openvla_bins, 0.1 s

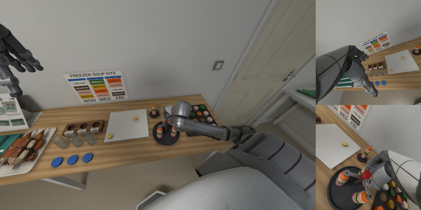R 66 101 727, -1 72 70, -34 -66 67, 27, tips 15 29 134, 26 72 135, 7 72 135, -11 46 61. L -309 -68 249, 0 71 70, 49 61 -62, 104, tips 9 10 133, 25 -112 135, 6 -113 135, -11 -113 131. Base. Head -29 44. Camera 763, 0 -71 -70

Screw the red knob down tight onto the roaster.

128 128 128 128 144 143 33 128 126 128 128 129 128 128 130 128 128 128 128 128 128 128 128 128 128 255 128 128 128 128 128 128 128 128 128 128 128 128 128 128 128 128 128
